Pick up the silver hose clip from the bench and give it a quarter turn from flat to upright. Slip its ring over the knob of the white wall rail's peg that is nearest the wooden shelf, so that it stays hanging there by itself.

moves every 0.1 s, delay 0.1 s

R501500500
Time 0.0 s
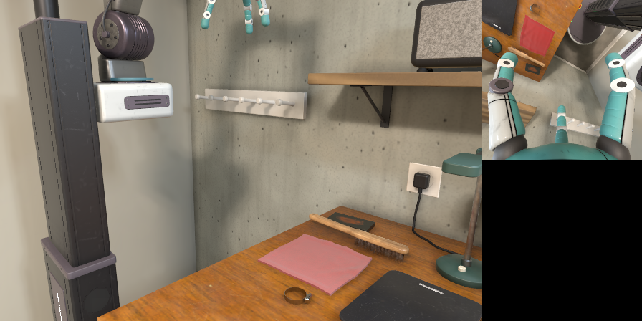C514 R500475431500600500432500574119t500431623i559534623m441534623e449405455

R501501500
R501504500e500504500
R500508500e500509500
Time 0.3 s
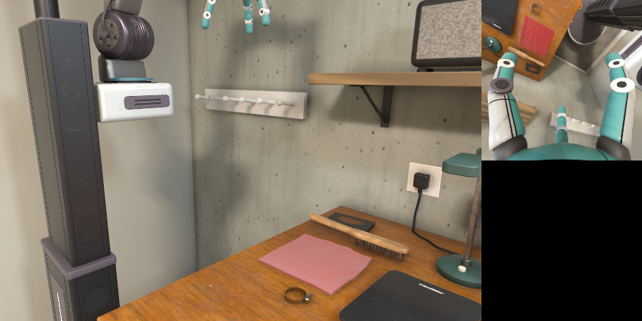C514 R500475431500600500432500574119t500431623i559534623m441534623e449405455

R500512501e499513500
R501516501e500516500
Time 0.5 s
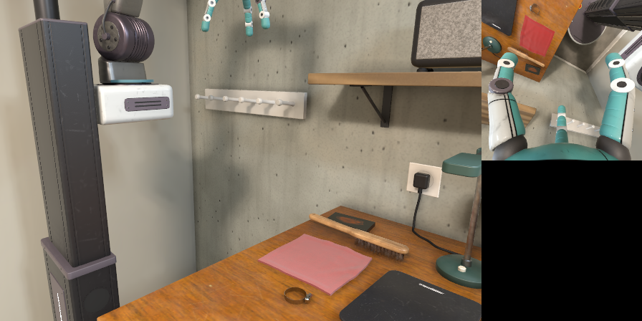C514 R500477431500600500432500574119t500431623i559534623m441534623e449408455

R501520500e500519500
R501524500e501521500
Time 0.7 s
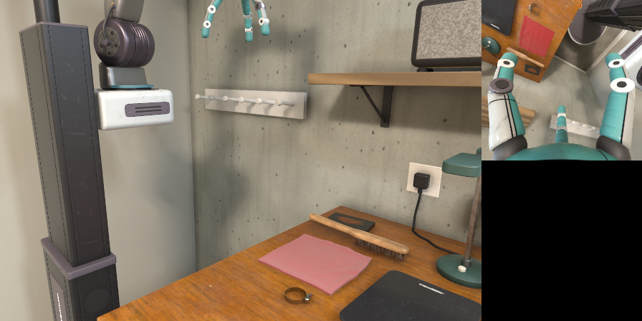C514 R500481431500600500432500574119t500431623i559534623m441534623e449412455

R501527500e501522500
R500525500e501522500
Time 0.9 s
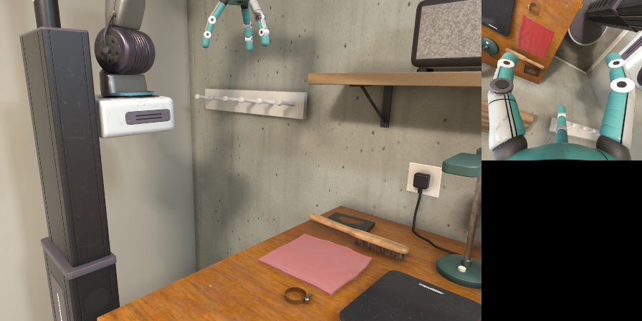C514 R500487431500600500432500574119t500431623i559534623m441534623e450417455

R500521500e500521500
R501520500e500521500
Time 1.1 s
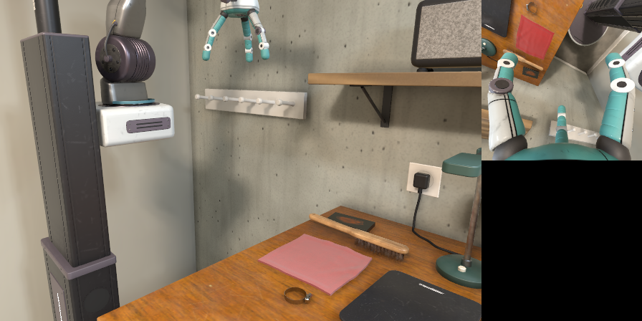C514 R500492431500600500432500574119t500431623i559534623m441534623e450421455

R501521501e500521500
R500521501e500521500
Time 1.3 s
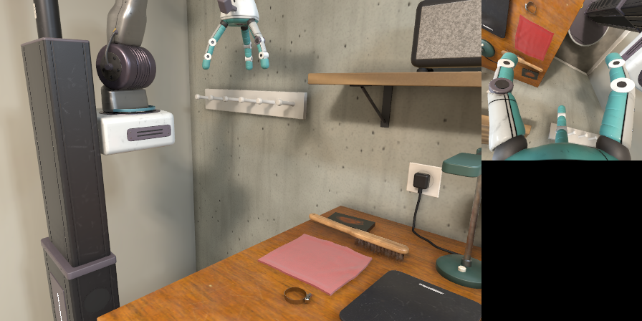C514 R500496431500600500432500574119t500431623i559534623m441534623e450426455

R500520500e499521500
R501521500e500521500
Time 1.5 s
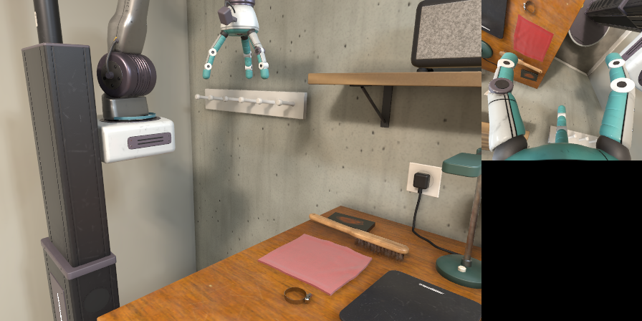C514 R500502431500600500432500574119t500431623i559534623m441534623e449430455

R501521500e500521500
R501522500e500521500
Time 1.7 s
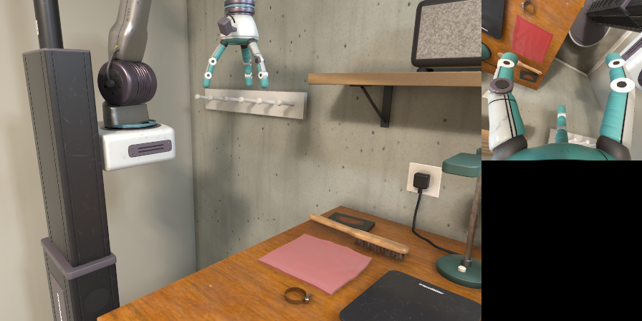C514 R500505431500600500432500574119t500431623i559534623m441534623e450435455

R500521500e500521500
R500520500e500521500
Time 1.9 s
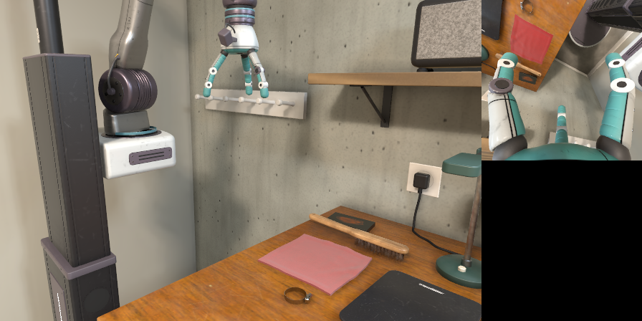C514 R500510431500600500432500574119t500431623i559534623m441534623e450439455

R501521500e500521500
R501521501e500521500
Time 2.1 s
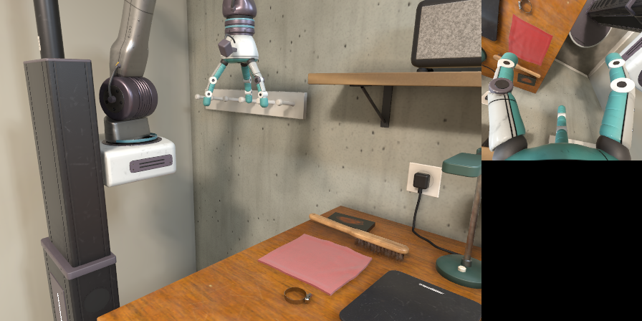C514 R500515431500600500432500574119t500431623i559534623m441534623e450444455

R501520501e500521500
R500521500e500521500
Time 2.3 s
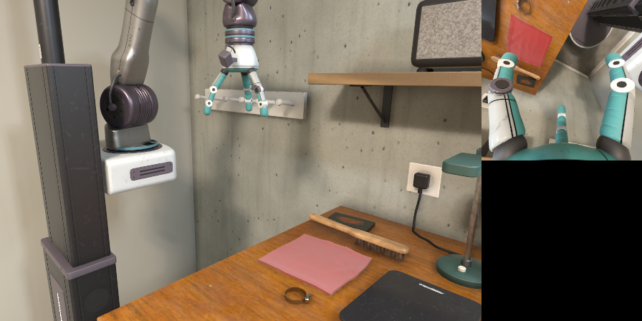C514 R500519431500600500432500574119t500431623i559534623m441534623e450448455

R500521500e500521500
R501521500e500521500
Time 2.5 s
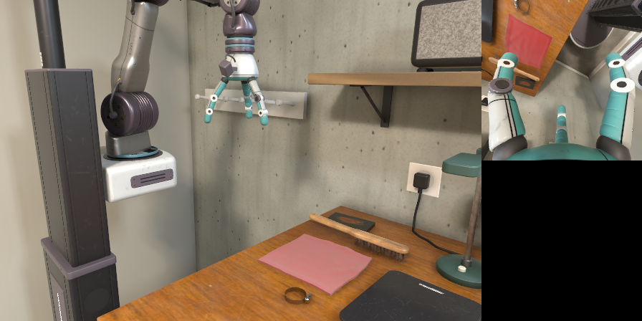C514 R500524431500600500432500574119t500431623i559534623m441534623e450452455

R501520500e500521500
R501520500e500521500
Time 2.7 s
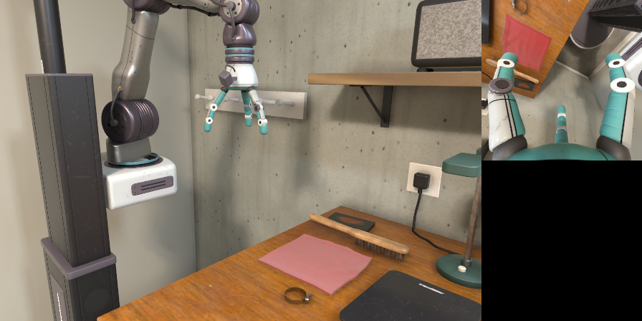C514 R500527431500600500432500574119t500431623i559534623m441534623e450457455

R500521500e500521500
R500522501e500521500
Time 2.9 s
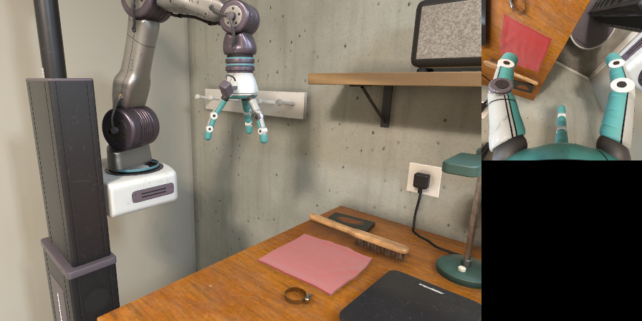C514 R500532431500600500432500574119t500431623i559534623m441534623e450461455

R500521501e500521500
R501520500e500521500
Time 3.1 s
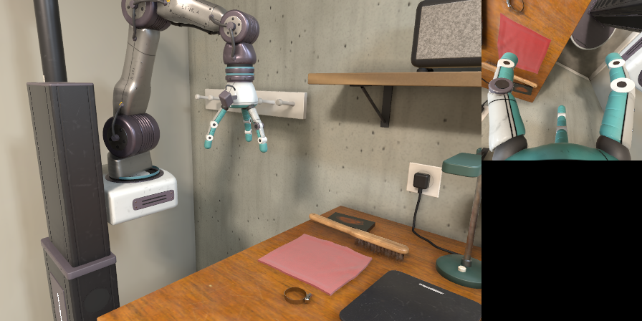C514 R500536431500600500432500574119t500431623i559534623m441534623e449466455

R501521500e500521500
R501521500e500521500
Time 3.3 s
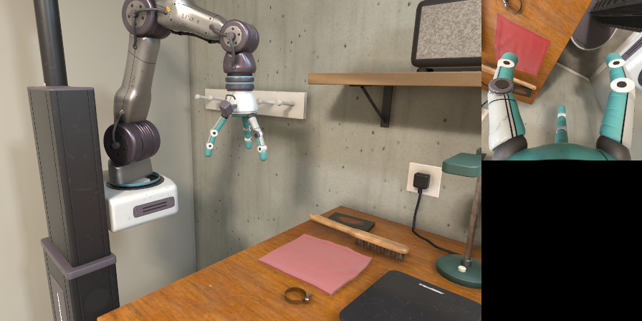C514 R500541431500600500432500574119t500431623i559534623m441534623e450470455

R500521500e500521500
R500520500e500521500
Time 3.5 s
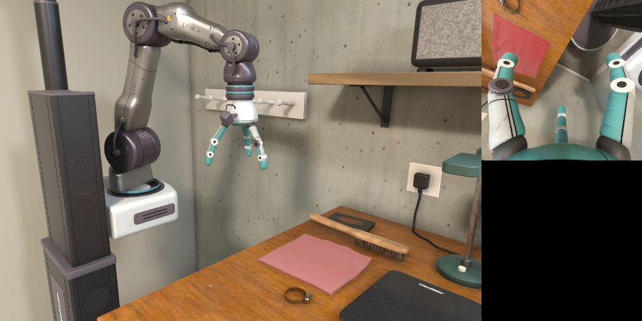C514 R500546431500600500432500574119t500431623i559534623m441534623e450475455

R501517500e499521500
R501512500e499518501
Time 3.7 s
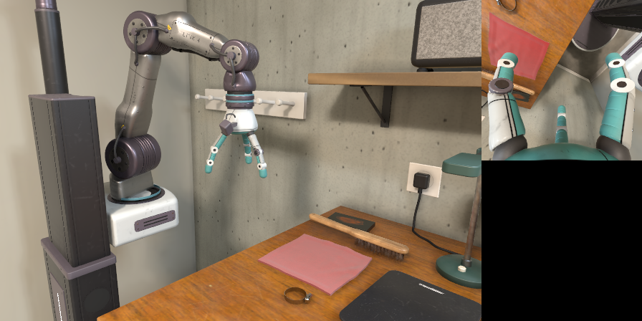C514 R500549431500600500432500574119t500431623i559534623m441534623e449479455

R500508500e499512500
R500505500
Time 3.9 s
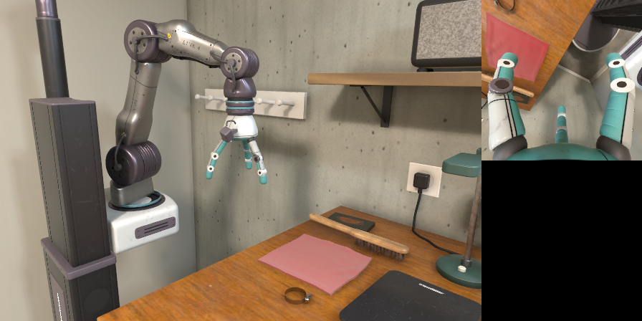C514 R500552431500600500432500574119t500431623i559534623m441534623e449482455

hold
R501501501
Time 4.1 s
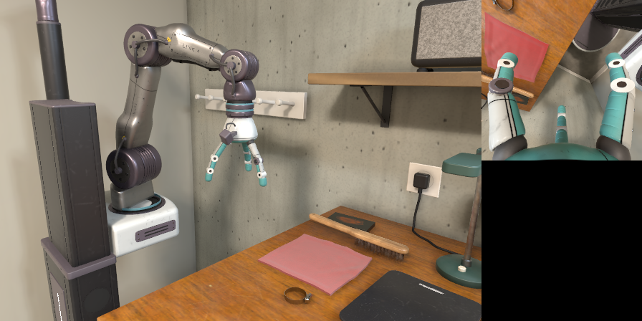C514 R500552431500600500432500574119t500431623i559534623m441534623e449482455

hold
hold
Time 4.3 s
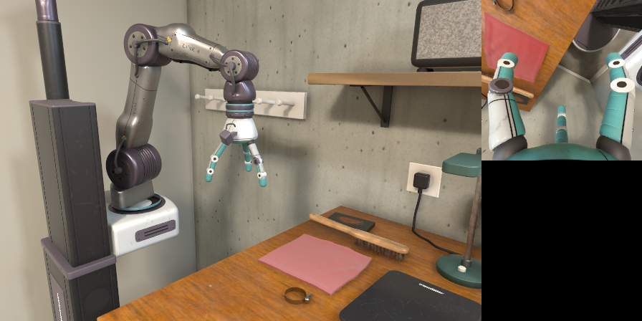C514 R500552431500600500432500574119t500431623i559534623m441534623e449482455

R503501497500502500500t500502500i498499500m502499500
R506503494500504500500t500512500i490494500m510494500
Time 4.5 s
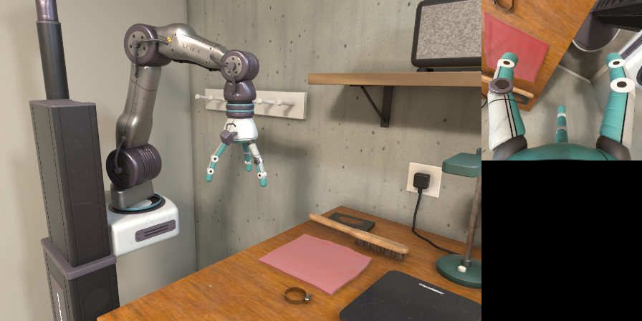C514 R500552431500600500432500574119t500432623i559534623m441534623e450482455

R510506489500507500500i490494500m510494500
R515510484500511500500t500510499i491495499m509495499
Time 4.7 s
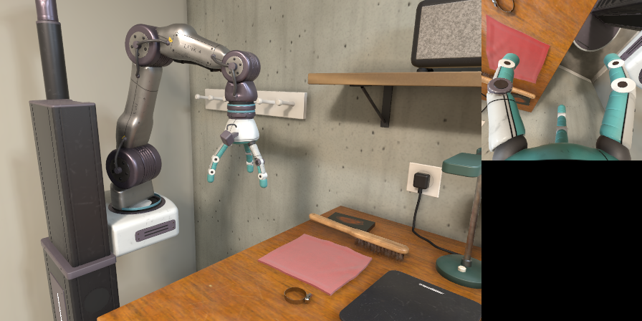C514 R502553429500600500435500576108t500439624i553530624m447530624e452483453

R521515477500515500500t500506499i491495499m509495499
R525519470500518500500t500506500i490494500m510494500
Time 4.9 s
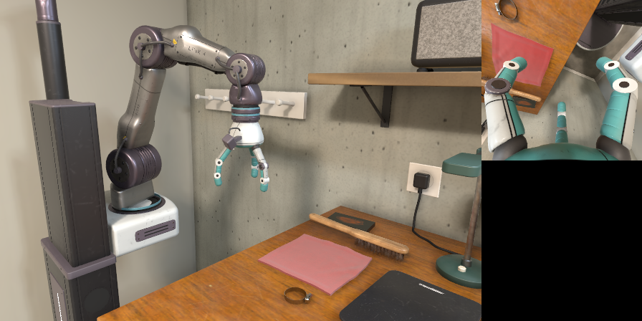C514 R505555425500600500443500582096t500445623i547527623m453527623e457485450

R527525464500521500500t500505500i489494500m511494500
R528530461500522500500t500506500i495497500m505497500
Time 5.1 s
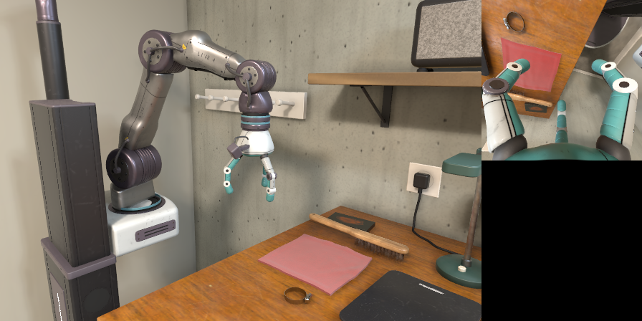C514 R512561416499600500458499591082t500449623i540523623m460523623e464490444

R527534461499521499500t500507500i496498500m504498500
R524536463499519499500t500508500i497498500m503498500
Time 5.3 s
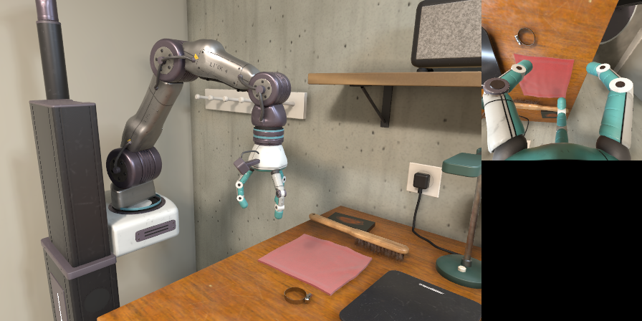C514 R516567410499600501469499595076t500452623i537522623m463522623e471496438

R519535468499516499500t500499500i496497500m504497500
R515534474499513499500t500510499i482489496m518489496
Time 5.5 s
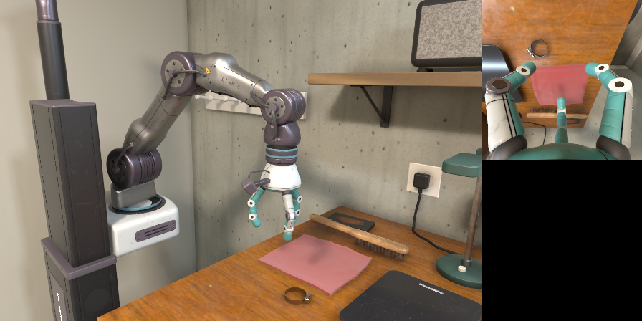C514 R521574402499600501482499598071t500457623i536521623m464521623e477503432

R511531481499510499500t500502500i498499500m502499500
R508528486499507499500t500515498i487493497m513492497
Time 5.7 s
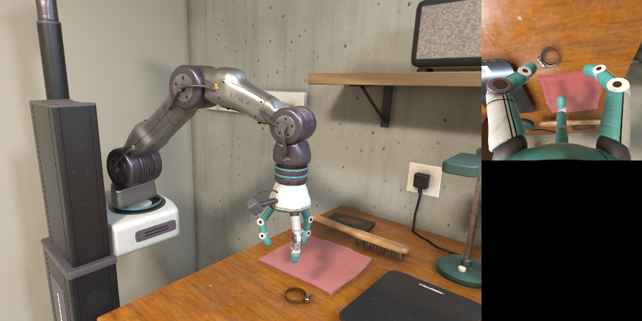C514 R524582397499600501491499600055t500460623i527516622m473516622e480509429

R505523491499504499500t500500501i508505501m492505501
R503519495500502500500
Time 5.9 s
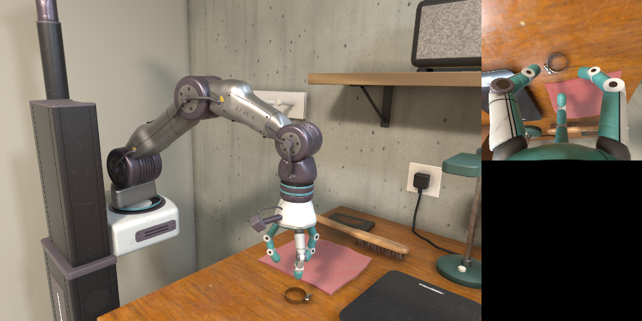C514 R525588394500600500496500600048t500466622i525514622m475514622e482512427

R501513499500501500500t500495501
R500508500
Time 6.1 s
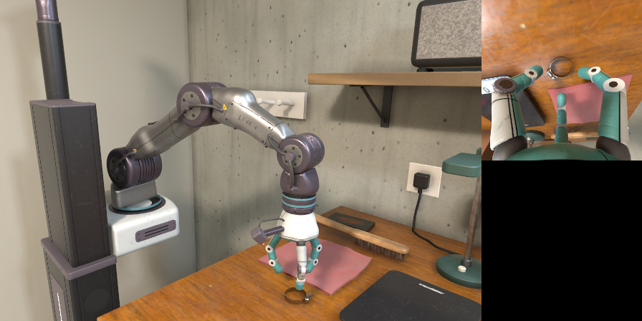C514 R526591393499600501496499600061t500462623i532518623m468518623e483514426

hold
R500501501
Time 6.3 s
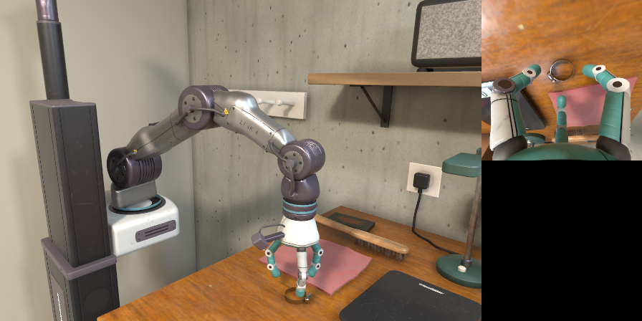C514 R526592393500600500497500600065t500461623i534520623m466520623e483514426

hold
hold
hold
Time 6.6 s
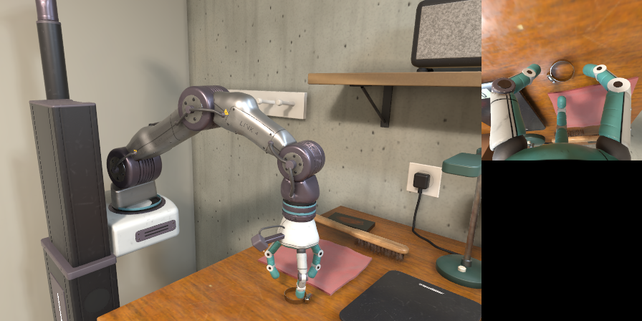C514 R526593393500600500497500600065t500461623i534520623m466520623e483514426

hold
R499499502
hold
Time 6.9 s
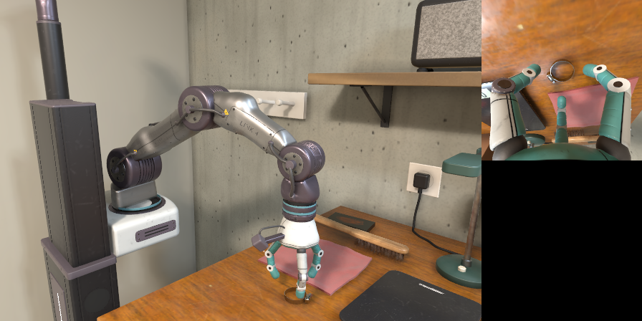C514 R526592394500600500497500600065t500461623i534520623m466520623e483514426

hold
hold
